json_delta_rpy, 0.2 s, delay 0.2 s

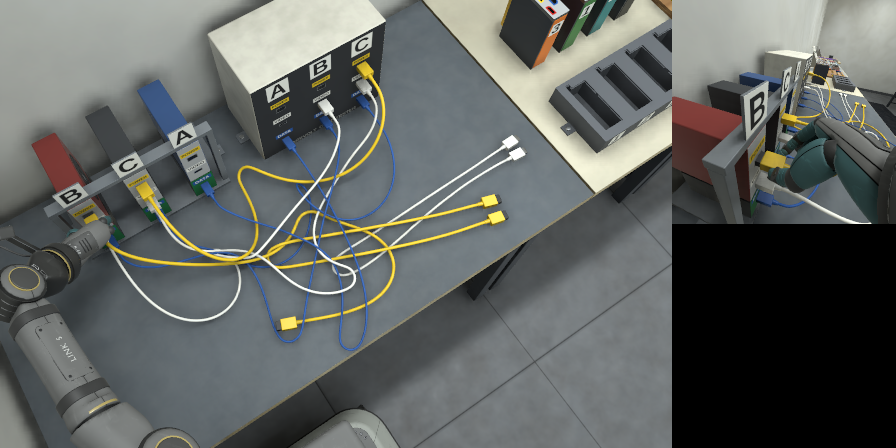R 648 95 150, 59 -3 -80, -6 -100 -1, 6, tips 11 27 104, 13 54 105, 5 38 53. Base. Camera 90 -28 1127, 32 -21 -92, -55 -84 0

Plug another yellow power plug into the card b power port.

{"arm": {"position": {"x": 2.4, "y": 2.3, "z": 0.3}, "grip": 0.00, "thumb": {"thumb_x": 0.8, "thumb_y": 3.6, "thumb_z": -3.5}, "index": {"index_x": 0.9, "index_y": -2.6, "index_z": -2.5}}}
